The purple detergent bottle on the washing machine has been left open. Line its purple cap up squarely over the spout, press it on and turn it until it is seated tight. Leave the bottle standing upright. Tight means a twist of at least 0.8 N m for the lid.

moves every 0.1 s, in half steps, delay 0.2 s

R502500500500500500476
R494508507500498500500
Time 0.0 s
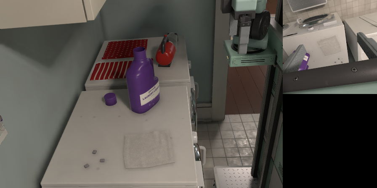C533 R557583429500600500493500400110e585520509

R483522519500494500500
R465540533500488500500
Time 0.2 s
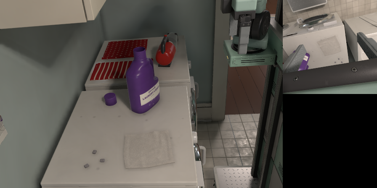C533 R557583429500600500493500400110e585520509

R452554544500484500500
R435564554500482500500
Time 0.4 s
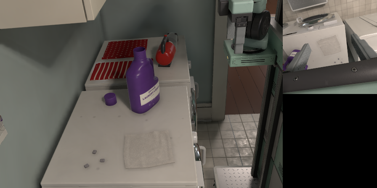C533 R555585431500600500496500400086e585520509

R423568562500480500500
R414568566500480500500
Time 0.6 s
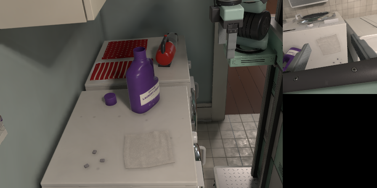C533 R549591435500600500502500400086e585519511

R410564565500482500500
R406562566500482502500
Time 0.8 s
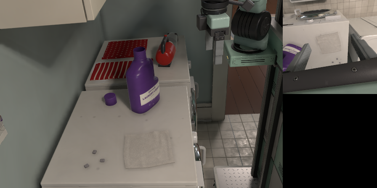C533 R542598441500600500508500400086e584519513

R406558564500482502500
R404556565500484502500
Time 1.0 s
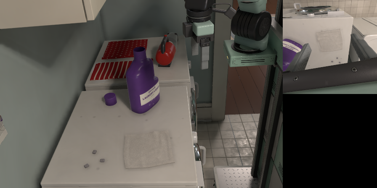C533 R533604448501600500514500401086e581520513

R401554562500484500500
R401554562502484500500
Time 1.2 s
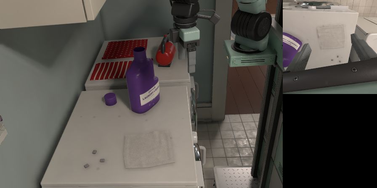C533 R524610454500600500520500402086e577520514

R399552562502484500500
R401550562500484502500
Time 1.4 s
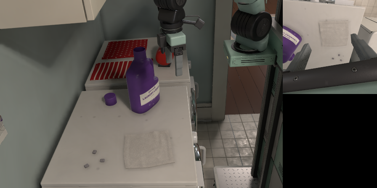C533 R516614458500600499524499403086e572522514

R400548566500484502500
R400548564500484502500
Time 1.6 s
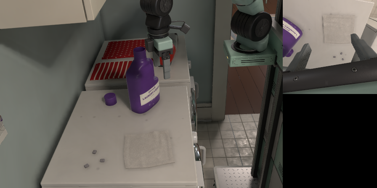C533 R506619464501600500530500404086e566524513

R400548564500484500500
R400550566500482500500
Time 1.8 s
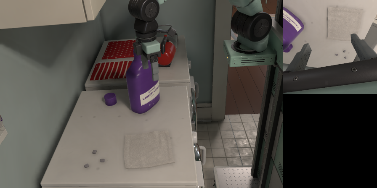C533 R494625472500600500536500407086e559527514

R399548568500482500500
R404548567500480502500
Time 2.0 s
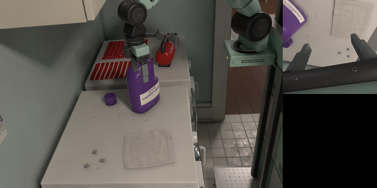C533 R484630478501600500541500409086e552531515

R403548569501478502500
R408550573501476502500
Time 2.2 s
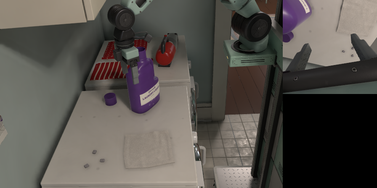C533 R474635485501600500547499412086e545536517

R410552575500474502500
R417556579500472502500
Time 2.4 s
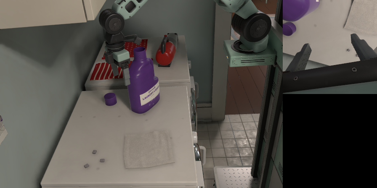C533 R465639492500600500554500416086e537541519

R423558582500466502500
R434562587500460502500
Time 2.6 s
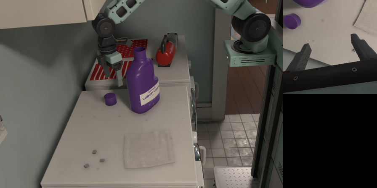C533 R456645499500600500561500421086e531547522

R445568592500456500500
R461574593500450500500
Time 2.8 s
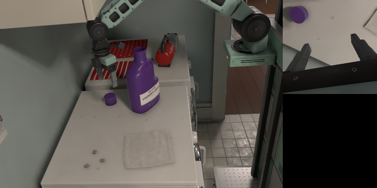C533 R449651507500600500570500428086e525554527

R475580595500446502500
R492576584500448502500
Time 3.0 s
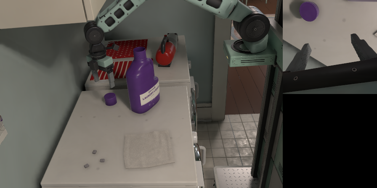C533 R444658516501600500580499440086e520561532

R506570567501456502500
R511558542501470502500
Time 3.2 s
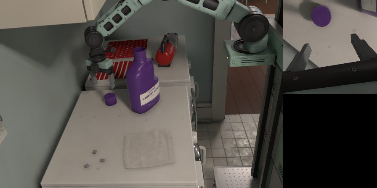C533 R441666526500600499590499456086e517567538

R511546523500482500500
R506528510500492500500
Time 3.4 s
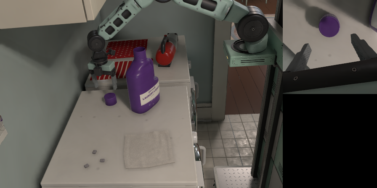C533 R442672532500600500595500469086e515570543

R505514503
hold
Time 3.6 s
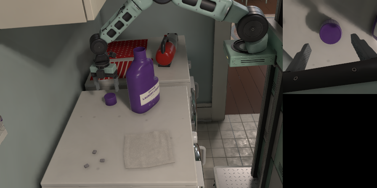C533 R443677534500600500596500473086e514572545

hold
hold
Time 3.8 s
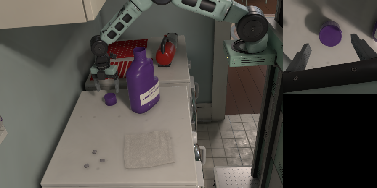C533 R443678534500600500597500474086e514573545

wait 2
R503496497
R503494497
hold
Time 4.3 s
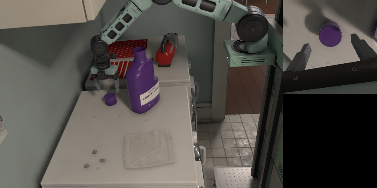C533 R443678534500600500596500474086e514573545

hold
hold
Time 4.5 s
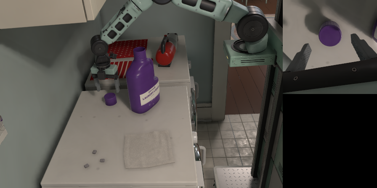C533 R443678534500600500596500474086e514573545

R502522499
R504544501
R504560501
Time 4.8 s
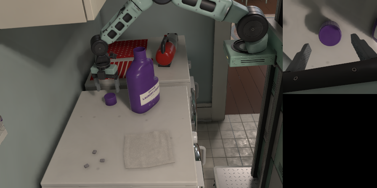C533 R443677534500600500596500474086e514573545

R502556500
R502548499
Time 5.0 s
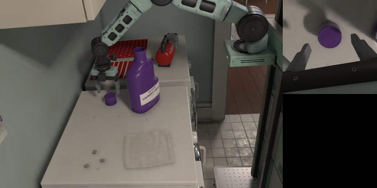C533 R443680534500600500596500474086e513575545

R502536499
R502518499
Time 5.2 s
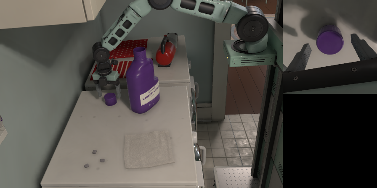C533 R443687534500600500596500474086e512579545

hold
hold
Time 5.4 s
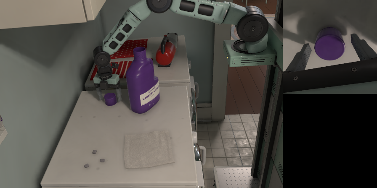C533 R444691534500600500596500474086e511581545

hold
hold
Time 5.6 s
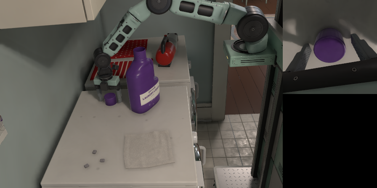C533 R444692534500600500596500474086e511582545

hold
R502498500
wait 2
R500498500500500500460
R500498500500500500460
R500498500500500500460
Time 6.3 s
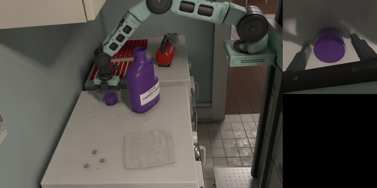C533 R444692534500600500596500474086e511582545

R502498499500500500460
R502498499500500500460
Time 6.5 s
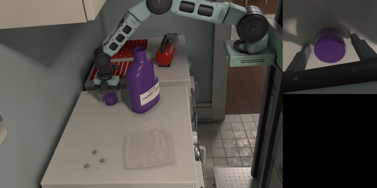C533 R443692534500600500596500474081e511582545

R502496499500500500490
R502486500500498500490
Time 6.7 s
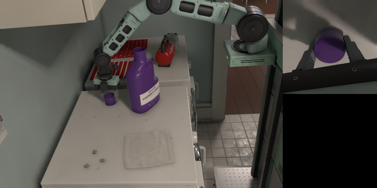C533 R443692534500600500596500474056e511582545

R503466505500496500490
R506444516500490500500
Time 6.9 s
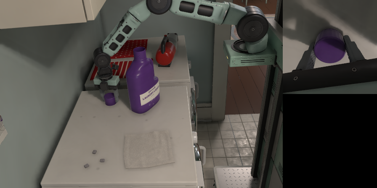C533 R443692534500600500596500474056e511582545

R513426532500480500500
R523414549500468500500
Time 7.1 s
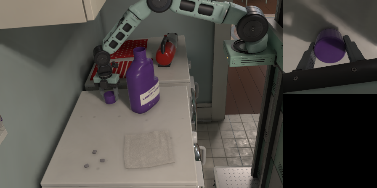C533 R444689535500600500597500475056e511580545

R534408562500458500500
R549406563500452500500
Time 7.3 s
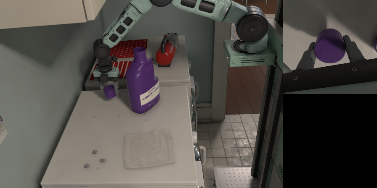C533 R444683537500600500598500480056e513575547

R560406560500450500500
R568402549500452500500
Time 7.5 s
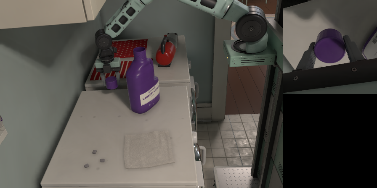C533 R447675543500600500600500493056e518568552

R574402536500456500500
R579402521500458498500
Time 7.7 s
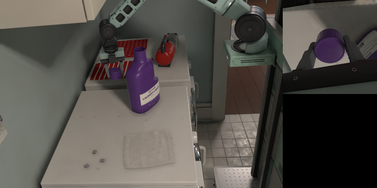C533 R454664550500600500599500514056e524560557

R583404508500462498500
R583402495500466498500
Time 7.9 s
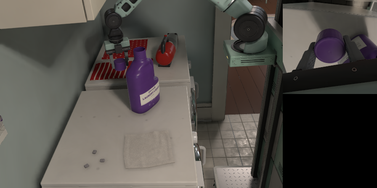C533 R461654553499600500596501528056e531552561

R585404488500468500500
R584406477500468500500
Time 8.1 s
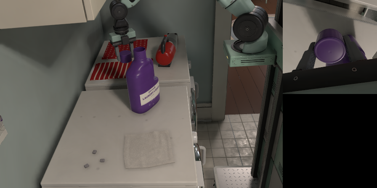C533 R469645554500600500591500540056e539544562

R582408466500468498500
R578408451500464498500
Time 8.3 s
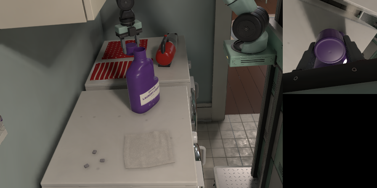C533 R477636553499600500587501550056e548536562

R569414436499462498500
R552428420498458500500
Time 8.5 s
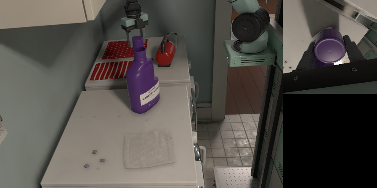C533 R482630551499600501582500557056e557530559

R527448404498454500500
R503472402500456500500
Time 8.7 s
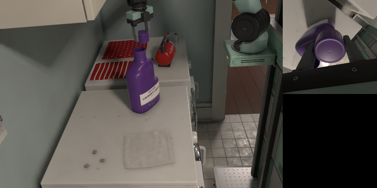C533 R489621545500600501574500567056e566525555

R485494416500462498500
R480504440498472500500
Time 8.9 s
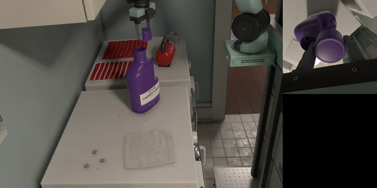C533 R493615534500600500560500580056e570522551

R481508460498484500500
R489504477500492500500
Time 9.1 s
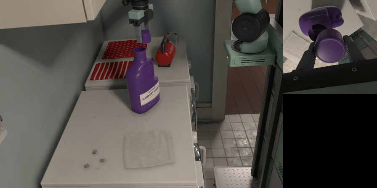C533 R492615528500600501552500585056e567523550

hold
hold
